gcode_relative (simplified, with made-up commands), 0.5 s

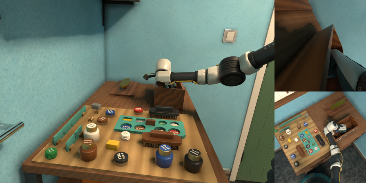R 295 -708 34, -37 4 -93, -21 -98 5, 1, tips 16 38 125, 24 54 125, 6 54 125, -10 42 57, -22 41 52. Base. Camera 615 290 395, -12 -94 -32, -99 11 5

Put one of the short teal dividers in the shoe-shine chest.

G91 G1 X-0.1 Y-0.8 Z-0.9 A0.0 B0.0 C0.0 S0.1
